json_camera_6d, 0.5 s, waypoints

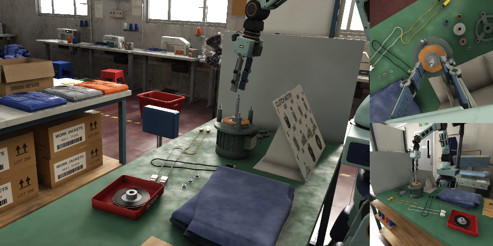R 209 -147 1260, -17 90 40, 67 -19 72, 44. Base. Camera 520, 5 -95 -31
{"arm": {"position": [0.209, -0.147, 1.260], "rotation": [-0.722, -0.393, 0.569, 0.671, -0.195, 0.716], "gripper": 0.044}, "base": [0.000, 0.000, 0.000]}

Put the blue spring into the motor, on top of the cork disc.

{"arm": {"position": [0.180, -0.188, 1.403], "rotation": [-0.829, -0.240, 0.505, 0.554, -0.229, 0.800], "gripper": 0.036}, "base": [0.000, 0.000, 0.000]}
